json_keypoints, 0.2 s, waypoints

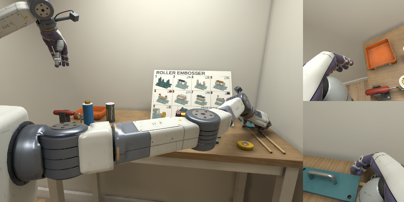R 417 -965 18, 55 -28 -79, -39 -92 6, 66, tips 15 6 125, 24 87 126, 6 86 125, -10 41 65, -21 39 59. L 512 -97 306, 0 0 -100, -100 0 0, 96, tips 15 12 123, 21 -106 124, 4 -106 125, -13 -107 122, -28 -104 102. Base. Camera -299 -344 335, 96 -16 -24, -16 -99 1
{"right": {"points": [350.9, -931.1, 112.1, 433.5, -925.5, 15.2, 400.2, -1004.8, 20.5], "thumb": [15.1, 5.5, 124.7], "index": [23.8, 87.0, 125.7], "middle": [6.4, 86.5, 125.2], "ring": [-9.9, 40.8, 65.3], "little": [-21.0, 39.2, 59.3]}, "left": {"points": [511.8, -97.2, 425.9, 453.7, -97.1, 305.9, 569.7, -97.1, 305.9], "thumb": [15.0, 12.0, 123.1], "index": [21.1, -105.6, 124.2], "middle": [4.0, -106.2, 125.3], "ring": [-12.6, -106.9, 121.5], "little": [-28.2, -104.4, 102.2]}, "base": [0.0, 0.0, 0.000]}

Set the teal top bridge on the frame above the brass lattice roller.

{"right": {"points": [351.6, -931.4, 112.8, 432.2, -930.5, 16.2, 402.9, -1000.4, 20.9], "thumb": [15.1, 9.8, 124.7], "index": [23.8, 81.5, 125.7], "middle": [6.4, 78.9, 125.2], "ring": [-9.9, 40.8, 65.5], "little": [-20.7, 39.2, 59.3]}, "left": {"points": [511.7, -97.1, 426.9, 453.7, -97.1, 306.9, 569.7, -97.1, 306.9]}, "base": [-0.1, 0.0, 0.000]}
